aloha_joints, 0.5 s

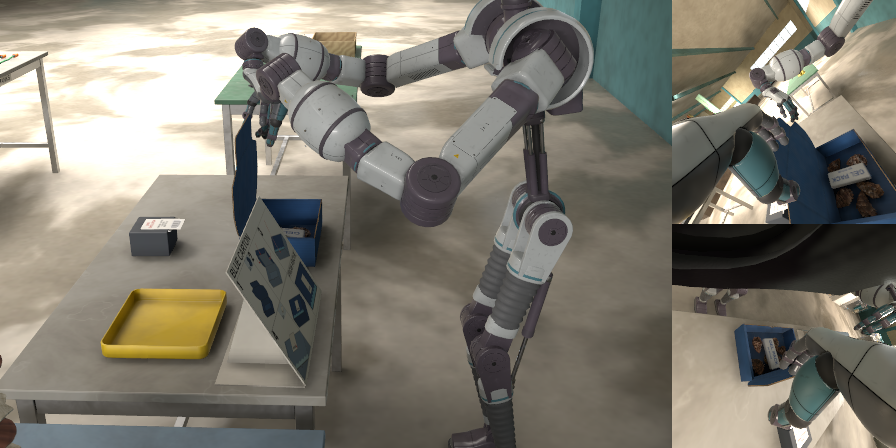R joints 66 39 -41 80 92 -98 -103, 742 -247 296, 35 9 -93, -60 79 -15, 67, tips 22 14 153, 34 102 155, 9 101 154. L joints 59 43 -36 104 93 -69 -41, 670 113 390, 22 -28 -94, -12 94 -31, 66, tips 21 -15 153, 34 -101 155, 9 -101 154. Torso joints 563. Base. Camera 523 2047 942, -1 -92 -39, -100 2 -1
[1.025, 0.749, -0.620, 1.813, 1.630, -1.210, -0.718, 0.55, 0.021, -0.015, 0.153, 0.034, -0.101, 0.155, 0.009, -0.101, 0.154, 1.155, 0.678, -0.718, 1.389, 1.601, -1.706, -1.791, 0.56, 0.022, 0.014, 0.153, 0.034, 0.102, 0.155, 0.009, 0.101, 0.154, 0.563, 0.000, 0.000, 0.000]

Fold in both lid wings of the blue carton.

[1.097, 0.716, -0.685, 1.675, 1.666, -1.397, -1.132, 0.55, 0.022, -0.015, 0.153, 0.033, -0.101, 0.155, 0.009, -0.101, 0.154, 1.155, 0.678, -0.717, 1.390, 1.602, -1.706, -1.791, 0.56, 0.022, 0.013, 0.153, 0.034, 0.102, 0.155, 0.009, 0.101, 0.154, 0.563, 0.000, 0.000, 0.000]
